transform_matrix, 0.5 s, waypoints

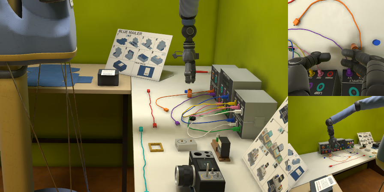R 746 -64 97, 1 -18 -98, 43 89 -16, 26, tips 0 -25 158, 15 23 160, -15 24 160. Base. Camera 90 -1874 640, 21 93 -31, 98 -22 3
matrix: -0.901 0.434 0.009 0.746 0.425 0.887 -0.183 -0.064 -0.088 -0.161 -0.983 0.097; gripper: 0.026; thumb: 0.000 -0.025 0.158; index: 0.015 0.023 0.160; middle: -0.015 0.024 0.160
base: 0.000 0.000 0.000

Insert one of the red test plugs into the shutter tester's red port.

matrix: -0.543 0.839 -0.026 0.626 0.835 0.536 -0.126 -0.210 -0.092 -0.090 -0.992 0.102; thumb: 0.000 -0.024 0.158; middle: -0.015 0.023 0.160
